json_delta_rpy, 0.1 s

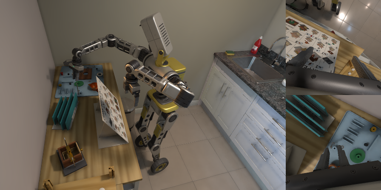R 571 -373 170, 25 11 -96, 42 -91 0, 23. L 364 174 344, 0 0 -100, 0 100 0, 110. Base. Camera 732 857 1047, -41 -63 -66, -87 48 8

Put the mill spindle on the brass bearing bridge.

{"right": {"position": {"x": 0.4, "y": 0.5, "z": -2.4}, "rotation": {"roll": 0.0, "pitch": 0.0, "yaw": 0.5}}}
